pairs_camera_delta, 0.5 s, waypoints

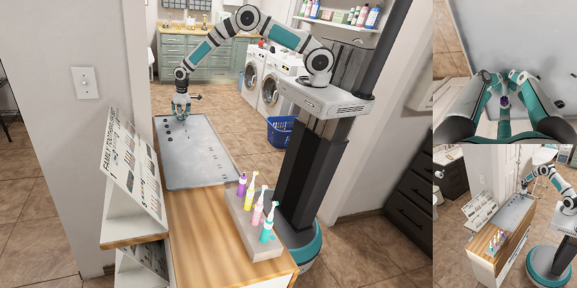R -195 -150 1359, -8 85 53, -66 35 -67, 9, tips 0 -13 147, 12 -4 147, 7 10 147, -8 10 147, -12 -4 147. Base. Camera 632, 9 -84 -53

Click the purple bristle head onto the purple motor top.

position x=+1 y=-6 z=-5 grip=-9 thumb thumb_x=+0 thumb_y=+10 thumb_z=-6 index index_x=-15 index_y=+5 index_z=-9 middle middle_x=-7 middle_y=-10 middle_z=-8 ring ring_x=+9 ring_y=-12 ring_z=-9 little little_x=+13 little_y=+4 little_z=-8 | base forward=+0 left=+0 turn_left=+0.0
